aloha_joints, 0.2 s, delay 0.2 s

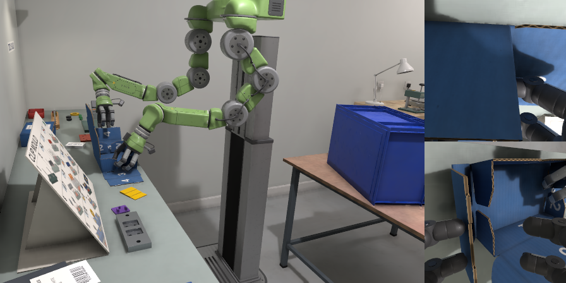R joints 9 -2 54 57 96 -144 -32, 518 -121 106, -2 60 -80, -5 80 60, 49, tips 18 -33 132, 18 32 131, -18 30 130, -18 -35 132. L joints -18 -43 68 70 5 -72 -44, 512 118 16, 59 5 -80, -8 100 0, 0, tips 19 7 129, 18 -5 129, -18 -7 129, -18 8 129. Torso joints 825. Base. Camera 683 1350 505, -40 -87 -29, -92 40 5
[-0.311, -0.747, 1.181, 1.215, 0.085, -1.248, -0.775, 0.00, 0.019, 0.007, 0.129, 0.018, -0.005, 0.129, -0.018, -0.007, 0.129, -0.018, 0.008, 0.129, 0.164, -0.042, 0.935, 0.998, 1.680, -2.520, -0.556, 0.39, 0.018, -0.033, 0.132, 0.018, 0.032, 0.131, -0.018, 0.030, 0.130, -0.018, -0.035, 0.132, 0.825, 0.000, 0.000, 0.000]

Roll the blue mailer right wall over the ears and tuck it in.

[-0.311, -0.736, 1.173, 1.199, 0.089, -1.249, -0.779, 0.00, 0.019, -0.007, 0.120, 0.018, 0.016, 0.113, -0.018, 0.018, 0.110, -0.018, -0.017, 0.111, 0.329, -0.035, 0.792, 1.060, 1.619, -2.398, -0.813, 0.39, 0.018, -0.032, 0.131, 0.018, 0.032, 0.131, -0.018, 0.032, 0.130, -0.018, -0.032, 0.130, 0.825, 0.000, 0.000, 0.000]
